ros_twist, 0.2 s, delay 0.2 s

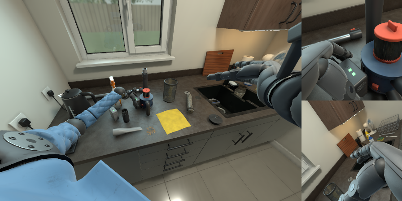R 466 -1 482, 55 75 -37, 82 -57 6, 96, tips 17 -13 122, 29 106 124, 6 107 125, -18 107 121. L 607 483 84, 33 -33 -89, -70 -71 0, 96, tips 17 16 120, 29 -106 124, 6 -110 123, -18 -109 120. Camera 101 45 607, 67 40 -62, 51 -86 0

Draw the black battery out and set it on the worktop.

right_twist: {linear: {x: 0.000, y: 0.000, z: 0.000}, angular: {x: 0.00, y: 0.00, z: 0.00}}
right_gripper: {position: 0.096}
right_thumb: {thumb_x: 0.000, thumb_y: 0.000, thumb_z: 0.000}
right_index: {index_x: 0.000, index_y: 0.000, index_z: 0.000}
right_middle: {middle_x: 0.000, middle_y: 0.000, middle_z: 0.000}
right_ring: {ring_x: 0.000, ring_y: 0.000, ring_z: 0.000}
left_twist: {linear: {x: -0.007, y: 0.007, z: 0.001}, angular: {x: 0.00, y: 0.01, z: 0.61}}
left_gripper: {position: 0.094}
left_thumb: {thumb_x: 0.000, thumb_y: 0.025, thumb_z: -0.002}
left_index: {index_x: 0.001, index_y: -0.005, index_z: 0.006}
left_middle: {middle_x: 0.000, middle_y: -0.045, middle_z: -0.001}
left_ring: {ring_x: -0.002, ring_y: -0.014, ring_z: 0.004}
